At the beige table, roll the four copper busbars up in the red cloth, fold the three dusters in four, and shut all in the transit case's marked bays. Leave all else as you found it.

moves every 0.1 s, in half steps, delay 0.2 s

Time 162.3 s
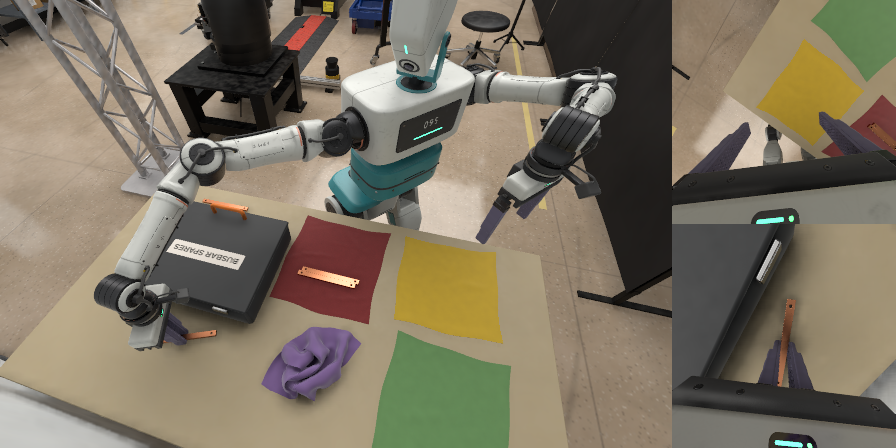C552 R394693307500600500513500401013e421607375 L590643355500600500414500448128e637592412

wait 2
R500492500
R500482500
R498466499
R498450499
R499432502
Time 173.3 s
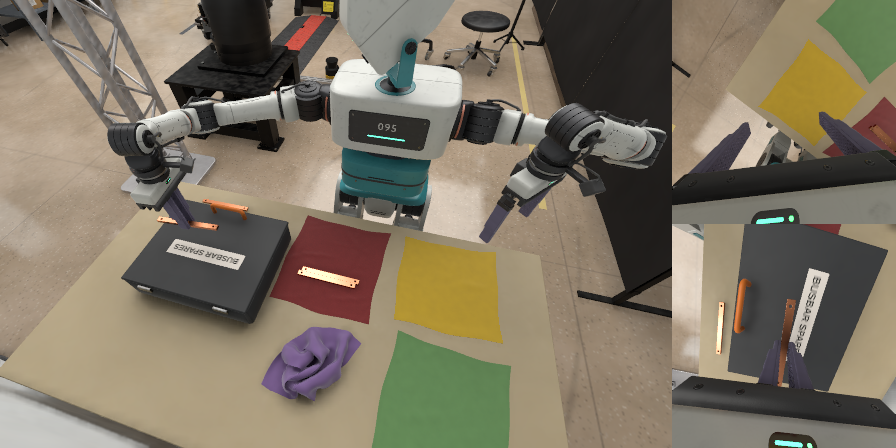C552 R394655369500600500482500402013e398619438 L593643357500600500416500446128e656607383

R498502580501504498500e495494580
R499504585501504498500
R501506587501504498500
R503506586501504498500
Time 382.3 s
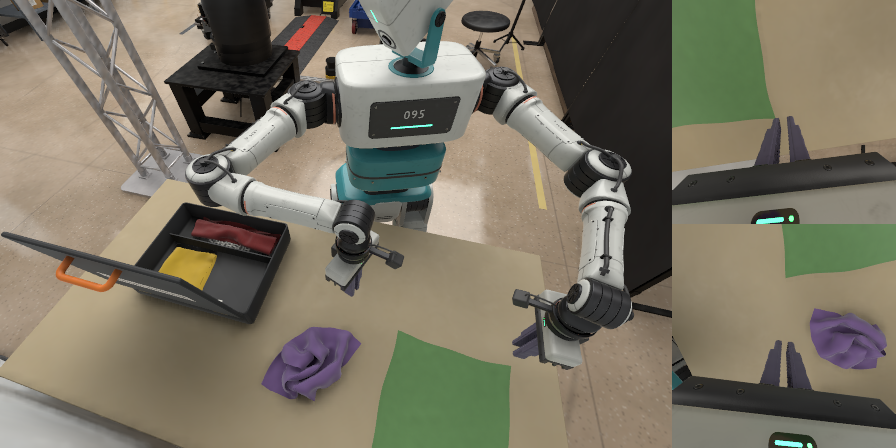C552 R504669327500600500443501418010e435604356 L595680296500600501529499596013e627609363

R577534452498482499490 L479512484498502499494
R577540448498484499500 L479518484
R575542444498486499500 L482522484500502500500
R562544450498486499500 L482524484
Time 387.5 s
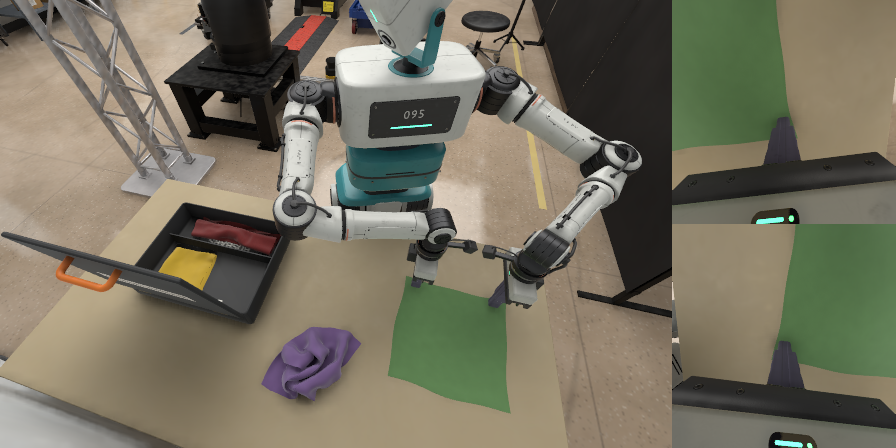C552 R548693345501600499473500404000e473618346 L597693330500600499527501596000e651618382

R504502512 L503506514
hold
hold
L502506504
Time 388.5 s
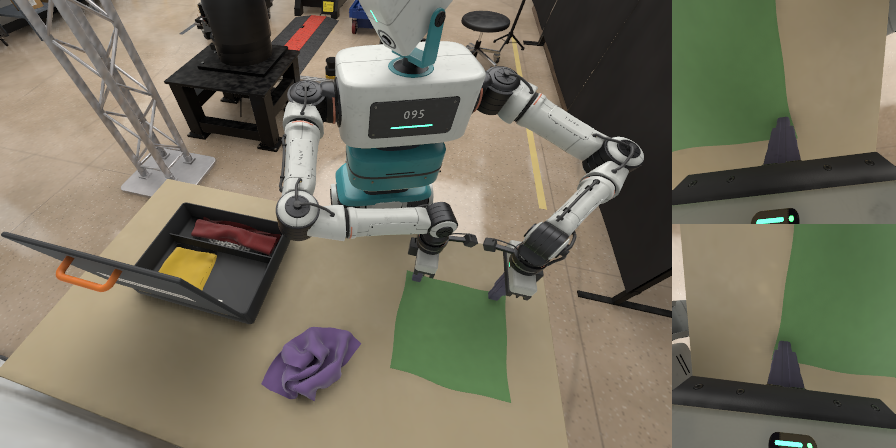C552 R549693348500600500473500404000e474618346 L599693335500600500526500596000e654618385

R489478469 L494476472
R484484456500500500518 L488482456502500501512
R480488444 L484490444
R477492437500500500519 L484494437500500500505
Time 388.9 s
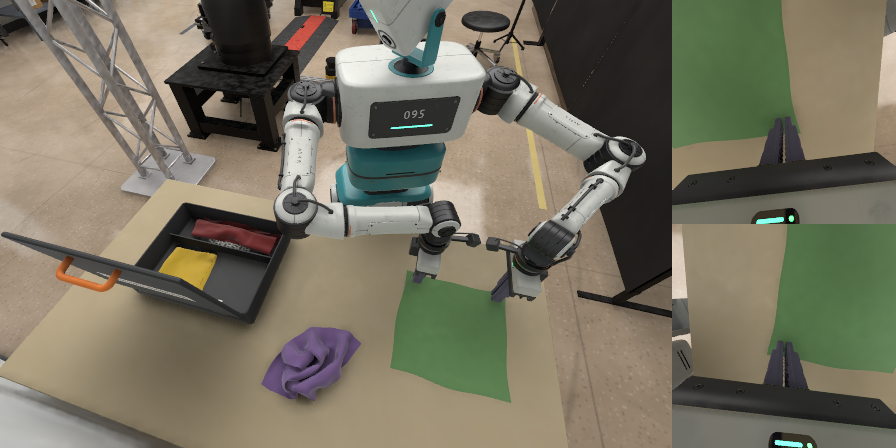C552 R548689345500600500474500404004e473615345 L598689331500600500526500596008e652617383

R477500437 L483500434498500499500
R478506438500500500503 L483504434498500499503
R480510444 L486510441
R483512453 L488512449
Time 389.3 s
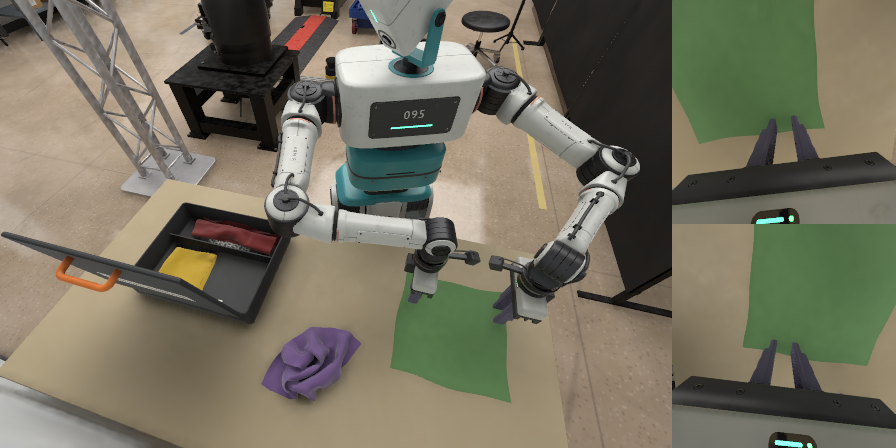C552 R543687332500600500473500404027e469614345 L594688318500600501526499596027e643617374

R489514469 L491512466
R495512482 L496510481
R498508492 L500510493
R501504498 L499506497
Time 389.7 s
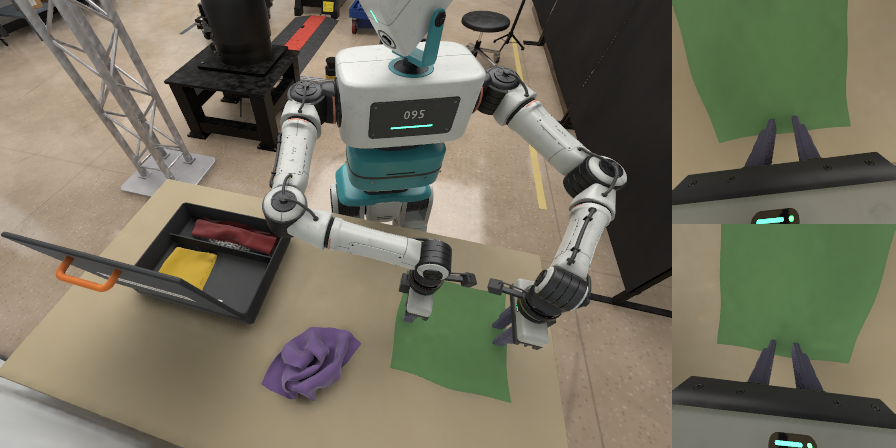C552 R539690321500600501473501404030e469614345 L591690307500600501527499596030e634617368

R500502500
R500502500 L500502500
hold
hold
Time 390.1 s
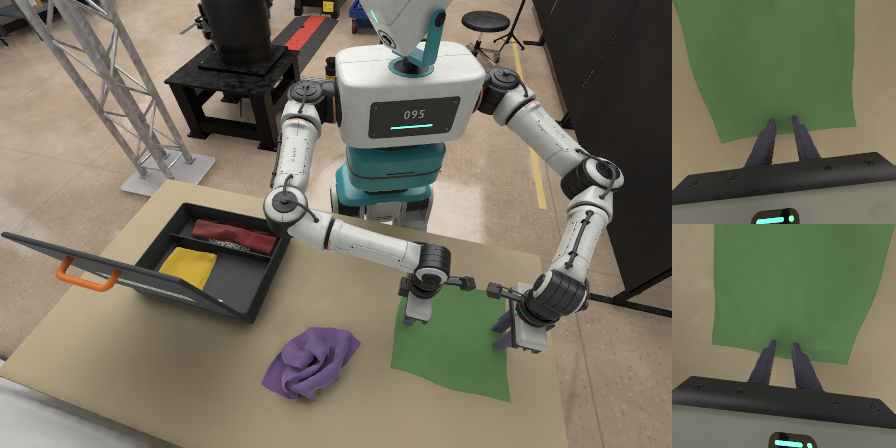C552 R539691320500600500474500404030e469615345 L591691306500600501527499596030e633618368

R500504500 L501504498
R500508500 L499506497
R500510500 L498508499
R500508500 L498508499
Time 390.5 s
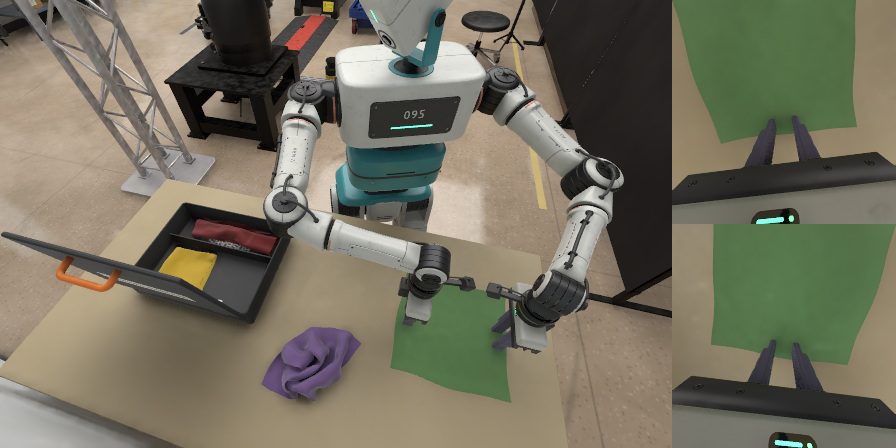C552 R539691320500600500474500404030e469615345 L591691306500600501526499596030e633618368

hold
R502502501
L500500500
hold
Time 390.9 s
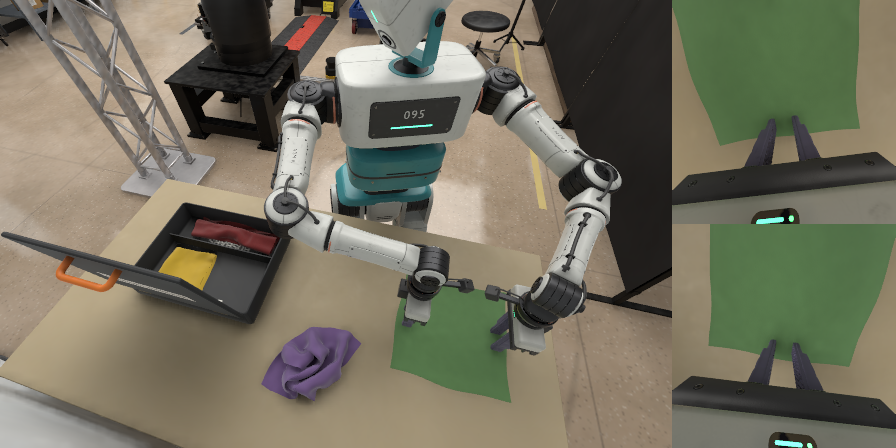C552 R539693320500600500474500404030e469616345 L591693306500600501527499596030e632619368

hold
R500502500 L500504500
R500504500 L500506500
L500508500
R500502500 L500510500500502500500
R500504500
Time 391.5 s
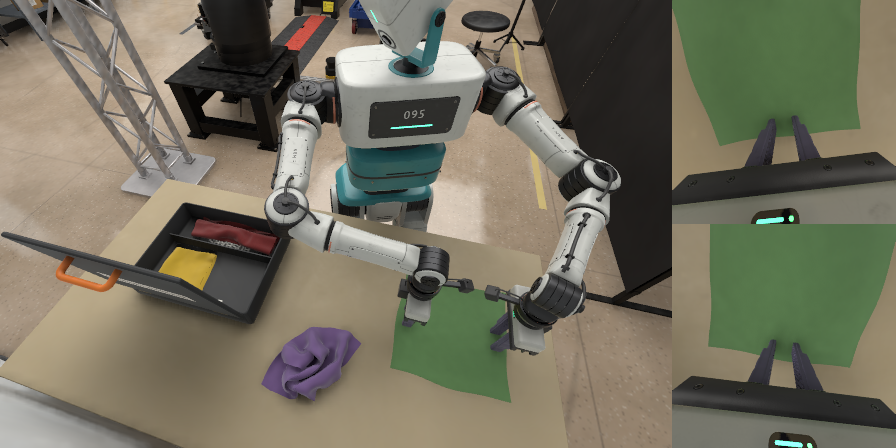C552 R539693320500600500473500404030e469616345 L591693306500600500526500596030e632619368

L502508501500500500500
R500506500
R500506500500500500496 L500508500500500500495
hold
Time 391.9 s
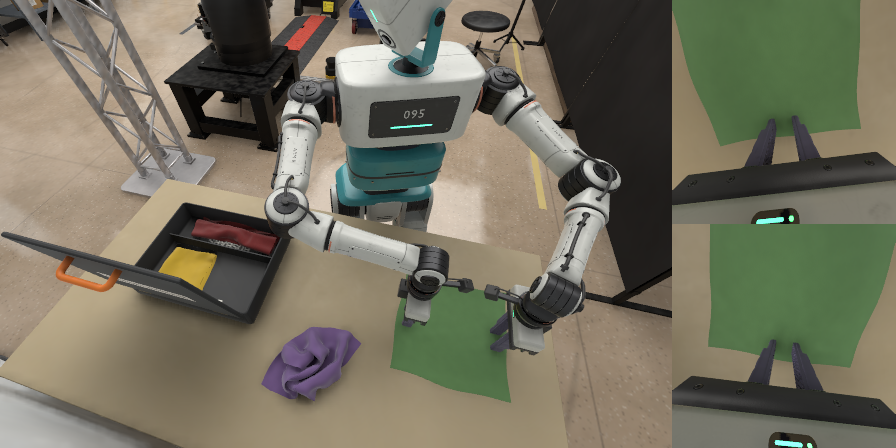C552 R539693320500600500474500404030e469616345 L591693305500600500527500596030e632619368

hold
hold
R498504499
hold
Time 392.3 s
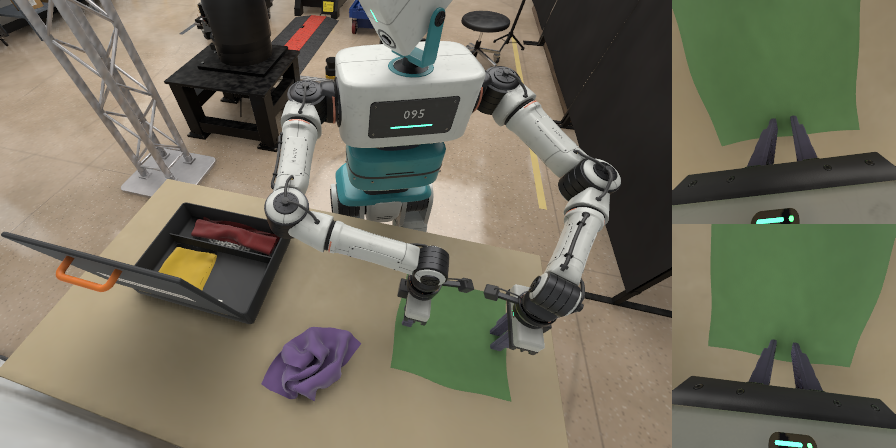C552 R539693320500600500474500404026e469616345 L591693305500600500527500596025e632619368

R500504500500500500496 L502508501502500501496
hold
R498506499500500500496 L502508501500500500496
hold
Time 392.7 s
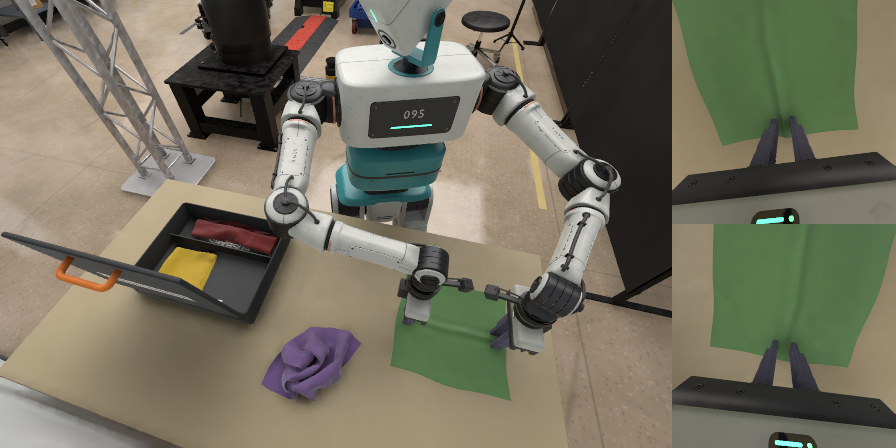C552 R539693321500600500474500404022e469616345 L591693305500600500527500596021e632619368

R498506499500500500495 L502508501500500500496
L502510501
R499506497500500500495 L501510498502500501495
hold
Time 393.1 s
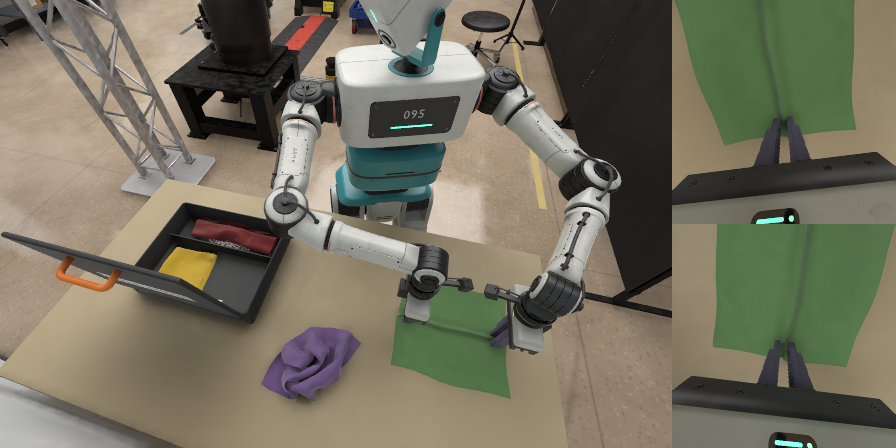C552 R539693321500600500474500404014e469616345 L591693306500600499527501596014e633619368

R498506499500502500495 L502510501501500498495
L502508501
hold
hold
